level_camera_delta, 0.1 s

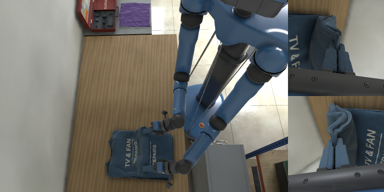R -30 1326 337, -77 63 -8, 63 78 -2, 7. L -33 1328 130, -88 48 1, -48 -88 2, 7. Base. Camera 1499, -3 92 39, 100 3 0

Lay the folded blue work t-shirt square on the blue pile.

R512511499499500496499 L512511499500500498499 B500500500
